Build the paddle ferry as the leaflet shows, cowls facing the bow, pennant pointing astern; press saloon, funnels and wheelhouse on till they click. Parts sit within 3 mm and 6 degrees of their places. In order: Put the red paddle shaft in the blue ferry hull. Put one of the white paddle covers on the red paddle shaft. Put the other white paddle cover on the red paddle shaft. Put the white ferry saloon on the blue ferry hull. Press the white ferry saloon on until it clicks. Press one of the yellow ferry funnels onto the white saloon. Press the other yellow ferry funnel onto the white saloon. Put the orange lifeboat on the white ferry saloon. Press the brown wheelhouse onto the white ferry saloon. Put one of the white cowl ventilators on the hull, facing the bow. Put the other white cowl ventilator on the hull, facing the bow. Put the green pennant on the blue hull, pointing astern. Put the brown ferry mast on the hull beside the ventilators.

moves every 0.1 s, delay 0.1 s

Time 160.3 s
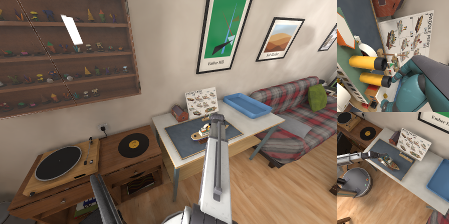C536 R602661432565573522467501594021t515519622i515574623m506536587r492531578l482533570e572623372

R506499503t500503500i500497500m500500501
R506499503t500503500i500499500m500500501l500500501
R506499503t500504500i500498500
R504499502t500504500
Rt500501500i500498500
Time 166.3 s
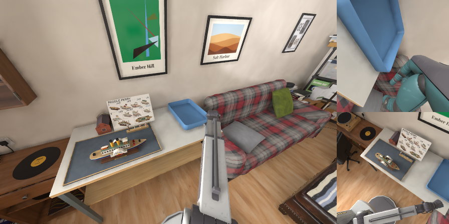C536 R597663438557582512480499598010t515527622i515568623m506536587r491531578l482532570e569622382

R447505505498513513500
R448504505499513514500
R449502505500513514500
R452500505500513514500
R453498504500513514500
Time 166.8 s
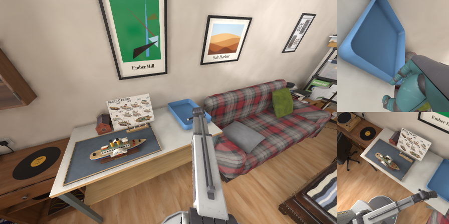C536 R569665439536593500504499600010t515527622i515568623m506536587r491531578l482532570e549619388

R455496504501513513500
R460495504502512512500
R465495503503511511500
R465495503503511512500
R463496502504512512500
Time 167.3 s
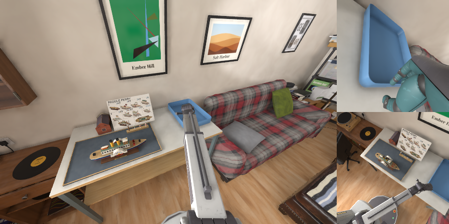C536 R547663441514599497526499596010t515527622i515568623m506536587r491531578l482532570e535616390

R461497502505513512500
R461499502505513513500
R462502503506513513500
R462504502507513512500
R462505502507513511500
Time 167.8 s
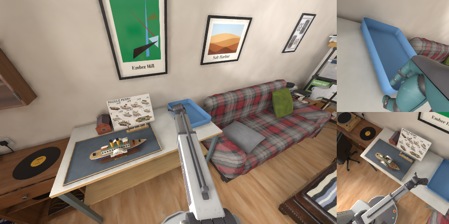C536 R525662442491599507549499587010t515527622i515568623m506536587r491531578l482532570e521617388

R462507502507513511500
R461509501508513511500
R458510501509513511500
R456510501509513510500
R455511502509512509500
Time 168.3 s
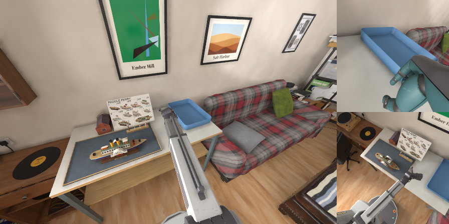C536 R503666443476594525569498572010t515527622i515568623m506536587r491531578l482532570e503624384

R454512502509511508500
R455513502509511507500
R456513502508510507500
R457513502508509506500
R458513501508509506500
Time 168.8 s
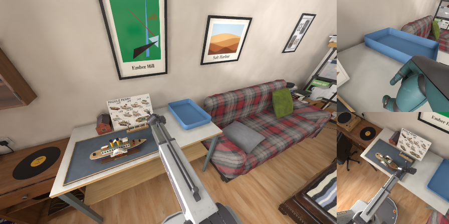C536 R478672445471584545582498557010t515527622i515568623m506536587r491531578l482532570e481634381

R457512501508509506500
R458512502507509505500
R460512502507509505500
R468510502506507504500
R478507501504504503500
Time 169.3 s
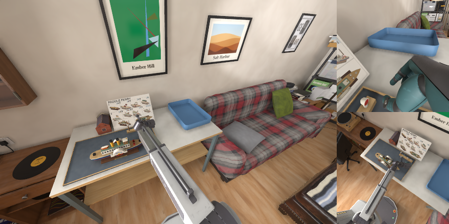C536 R456679446472574561591499542010t515527622i515568623m506536587r491531578l482532570e459643380

R490504501502502502500
R498501501
hold
hold
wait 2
R502500500
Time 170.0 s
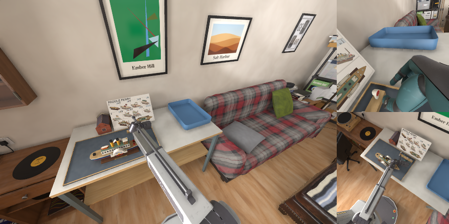C536 R452680446472572564592500539010t515527622i515568623m506536587r491531578l482532570e456644380

hold
R502500501
hold
hold
hold
R499505507500499500500
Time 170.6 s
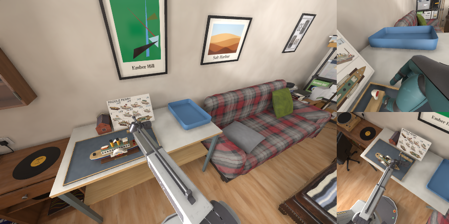C536 R452680446472572564592500540010t515527622i515568623m506536587r491531578l482532570e456644380

R498510513
R496513517500498500500
R495513518
R495513517500499500500
R495512516
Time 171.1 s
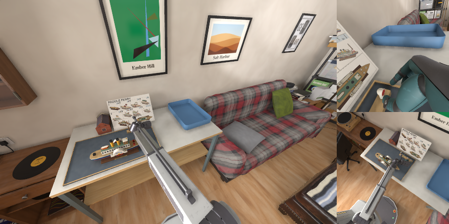C536 R450685453471572563591500542010t515527622i515568623m506536587r491531578l482532570e454650388

R496510512
R498507508
R499504504
R500501502
hold
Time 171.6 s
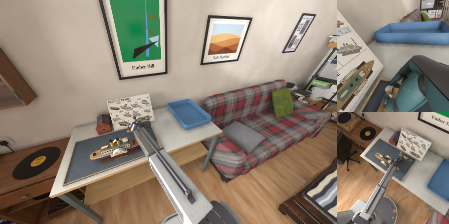C536 R448689458471572563591500542010t515527622i515568623m506536587r491531578l482532570e453653392

Rt500501500
Rt500505500i500497500
hold
Rt500504500i500497500
Rt500504500i501496499
Ri501495499
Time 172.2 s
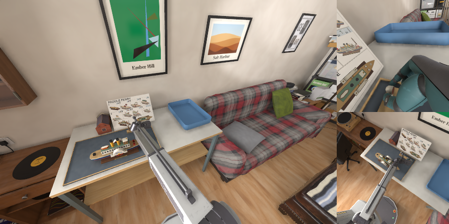C536 R448689458471572563591500542004t515532622i515565623m506536587r491531578l482532570e453653392

Rt500503500i500498500
Rt500500499i499505501
Rt500505498i500501500m500499498r500500497l501500499
Rt500505499i500499500m500498496r500499496l501499497
Ri500497499m500498496r500499496l501499496
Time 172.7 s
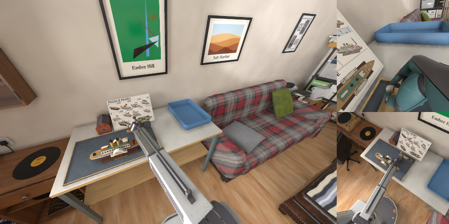C536 R448689458471572563591500542000t515535621i515565623m506536586r491531577l482532570e453653392

Rm500498496r500499496
Rm500499496r500499496l501500497
Ri500498500r500499496
Rm500500497
R501499501r500500497l501500499
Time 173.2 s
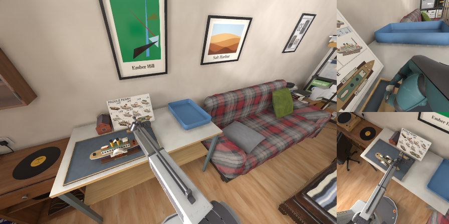C536 R448689458471572563591500542000t515536622i515565622m506534580r492530572l482531564e453653392

R500493501
R500485501t500505499i500496500
R500475499500499500500m500500499
R500470495500497500500i501495499
R499473486500490500500t501506498r500500498
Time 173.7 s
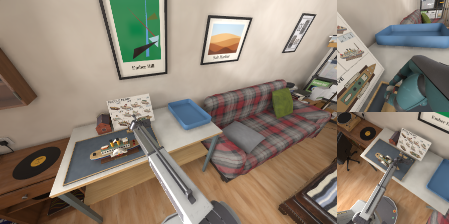C536 R448681457470572563590500543000t515537622i515564622m506534578r492530571l483531563e453645390

R498481476500484500500m500500499l501500500
R498484471500482499500i501495499
R497486471500481499500m500499498r500500497l501500499
R497488472500481500500t501506498i501494499
R497489474500481501500t501507498i501493499m500499498r499500497l501500499
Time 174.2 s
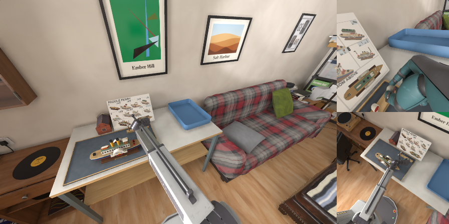C536 R446672444454572552574499567000t515537622i516564622m506533577r492530569l483531562e465637375

R498491476500481500500m500500498r499500497l501500499
R498492478500482500500m500500497r499500496l501500498
R499493481500484500500t501508497
R499495482500485500500
R498497482500483500500
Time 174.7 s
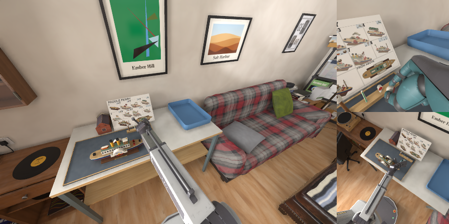C536 R444667431441573535549498587000t515537622i516563622m506533573r492529566l483531559e476634366

R498499481500482500500
R498501481500481500500
R498503480500481500500
R498504480500481500500
R497504480500480500500
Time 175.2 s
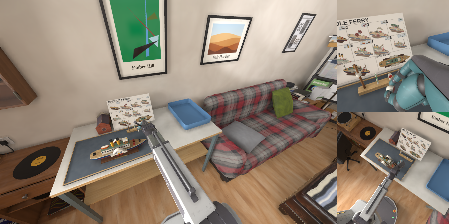C536 R442667420433573516521497598000t515537622i516563622m506533573r492529566l483531559e484634363

R496503478500480500500
R496501475500480500500
R496498472500481500500
R495496470499481500500
R494495470499481500500
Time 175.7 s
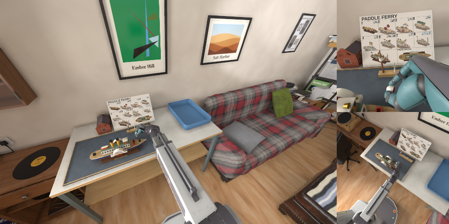C536 R439668404432573491483496598000t515537622i516563622m506533573r492529566l483531559e492634359

R495496472500482500500t502508497i500494499r500500498l501500500
R497503480500487500500
R499511490499493500500
R500510497499497500500
hold
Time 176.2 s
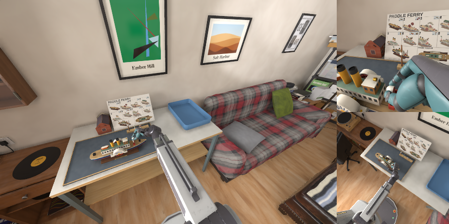C536 R437669393436573476461496592000t516537622i516563622m506533573r492529565l483531559e494635358

hold
hold
R500501501499499500500
R501503502
R501505502
R501505501
